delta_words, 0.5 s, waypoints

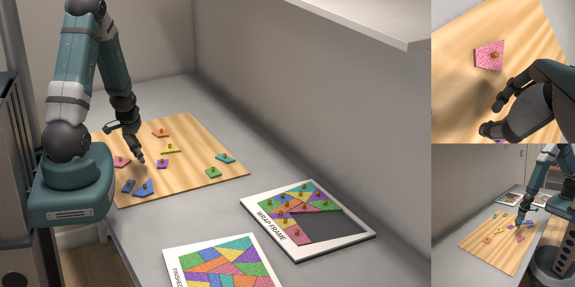R -283 930 1705, 36 91 -20, -32 32 89, 12, tips 19 15 125, 21 44 117, 5 40 64. Base. Camera 985, -2 46 89, 100 4 0

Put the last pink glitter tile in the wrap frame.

R left 79 down 10 away 61 ccw 11t500500500i500500500m500500500 B500500500
